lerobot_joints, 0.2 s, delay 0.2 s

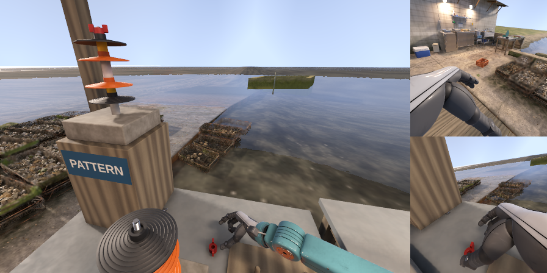R joints 30 50 -40 105 34 -31 81, 558 -195 76, 23 72 -66, 95 -31 0, 50, tips 15 2 124, 15 91 126, 7 44 74. L joints 8 139 20 138 -87 102 12, 379 423 416, 59 39 -70, 55 -83 0, 96, tips 15 12 123, 21 -106 124, 4 -106 125. Torso joints 246. Base. Head -16 23. Camera 182 -25 605, 89 -25 -39, -27 -96 0
{"right_j1.pos": 29.6, "right_j2.pos": 49.9, "right_j3.pos": -39.6, "right_j4.pos": 105.0, "right_j5.pos": 33.9, "right_j6.pos": -30.6, "right_j7.pos": 81.3, "right_grip.pos": 53, "right_thumb_x.pos": 14.7, "right_thumb_y.pos": 1.9, "right_thumb_z.pos": 124.4, "right_index_x.pos": 15.1, "right_index_y.pos": 91.1, "right_index_z.pos": 125.6, "right_middle_x.pos": 6.6, "right_middle_y.pos": 43.6, "right_middle_z.pos": 73.9, "left_j1.pos": 7.8, "left_j2.pos": 138.9, "left_j3.pos": 20.5, "left_j4.pos": 137.8, "left_j5.pos": -86.6, "left_j6.pos": 102.2, "left_j7.pos": 12.1, "left_grip.pos": 100, "left_thumb_x.pos": 15.1, "left_thumb_y.pos": 12.0, "left_thumb_z.pos": 123.1, "left_index_x.pos": 21.2, "left_index_y.pos": -105.6, "left_index_z.pos": 124.3, "left_middle_x.pos": 4.1, "left_middle_y.pos": -106.2, "left_middle_z.pos": 125.3, "t1.pos": 246.0, "forward.pos": 0.0, "left.pos": 0.0, "turn_left.pos": 0.0, "pan.pos": -15.9, "tilt.pos": 22.9}

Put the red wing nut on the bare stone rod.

{"right_j1.pos": 27.6, "right_j2.pos": 48.8, "right_j3.pos": -40.8, "right_j4.pos": 99.9, "right_j5.pos": 33.3, "right_j6.pos": -25.0, "right_j7.pos": 79.4, "right_grip.pos": 52, "right_thumb_x.pos": 14.7, "right_thumb_y.pos": 2.1, "right_thumb_z.pos": 124.4, "right_index_x.pos": 15.1, "right_index_y.pos": 91.3, "right_index_z.pos": 125.6, "right_middle_x.pos": 6.6, "right_middle_y.pos": 43.7, "right_middle_z.pos": 74.0, "left_j1.pos": 7.8, "left_j2.pos": 138.9, "left_j3.pos": 20.5, "left_j4.pos": 137.8, "left_j5.pos": -86.6, "left_j6.pos": 102.2, "left_j7.pos": 12.1, "left_grip.pos": 100, "left_thumb_x.pos": 15.1, "left_thumb_y.pos": 11.9, "left_thumb_z.pos": 123.1, "left_index_x.pos": 21.2, "left_index_y.pos": -105.6, "left_index_z.pos": 124.3, "left_middle_x.pos": 4.1, "left_middle_y.pos": -106.1, "left_middle_z.pos": 125.3, "t1.pos": 246.1, "forward.pos": 0.0, "left.pos": 0.0, "turn_left.pos": 0.0, "pan.pos": -15.8, "tilt.pos": 22.9}
